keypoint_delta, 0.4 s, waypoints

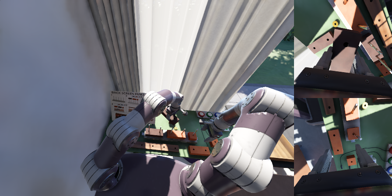R 390 672 272, -10 100 1, 8 -1 100, 68. L 190 701 433, 0 100 0, -80 0 -60, 55. Base. Camera 888, 0 74 67, 100 0 0

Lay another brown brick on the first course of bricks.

R502586456505499498505500498 L496462440539500482460500515 B500500500
